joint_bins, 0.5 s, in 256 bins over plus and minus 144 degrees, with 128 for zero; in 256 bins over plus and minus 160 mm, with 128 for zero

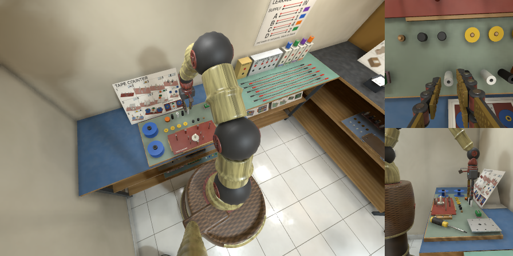R joints 10 24 31 88 0 38 -5, 604 -106 901, -2 0 -100, 10 100 0, 26. Torso joints 251. Camera 39 159 1725, 43 -23 -87, -47 -88 0

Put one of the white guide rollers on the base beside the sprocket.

128 129 128 127 128 128 128 51 128
